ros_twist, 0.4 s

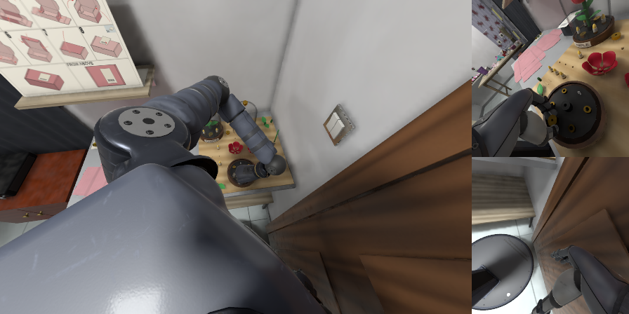R 153 -164 807, -43 0 -90, 89 15 -43, 96, tips 15 -12 123, 21 106 124, 4 106 125, -13 107 122, -28 104 102. L 295 243 857, 0 0 -100, 67 -74 0, 15, tips 13 -31 124, 24 -61 125, 6 -60 125, -10 -43 56, -22 -42 51. Base. Head 51 60. Camera 92 51 1536, 31 38 -87, 77 -63 0

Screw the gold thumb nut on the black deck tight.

right_twist: {linear: {x: 0.000, y: 0.000, z: 0.000}, angular: {x: 0.00, y: 0.00, z: 0.00}}
right_gripper: {position: 0.096}
right_thumb: {thumb_x: 0.000, thumb_y: 0.000, thumb_z: 0.000}
right_index: {index_x: 0.000, index_y: 0.000, index_z: 0.000}
right_middle: {middle_x: 0.000, middle_y: 0.000, middle_z: 0.000}
right_ring: {ring_x: 0.000, ring_y: 0.000, ring_z: 0.000}
right_little: {little_x: 0.000, little_y: 0.000, little_z: 0.000}
left_twist: {linear: {x: -0.002, y: -0.001, z: 0.005}, angular: {x: 0.00, y: 0.00, z: 0.00}}
left_gripper: {position: 0.014}
left_thumb: {thumb_x: -0.003, thumb_y: 0.029, thumb_z: 0.007}
left_index: {index_x: 0.002, index_y: -0.015, index_z: 0.004}
left_middle: {middle_x: 0.002, middle_y: -0.013, middle_z: 0.005}
left_ring: {ring_x: 0.000, ring_y: 0.000, ring_z: 0.000}
left_little: {little_x: 0.000, little_y: 0.000, little_z: 0.000}
cmd_vel: {linear: {x: 0.000, y: 0.000}, angular: {z: 0.000}}
head: {pan: 0.00, tilt: 0.00}
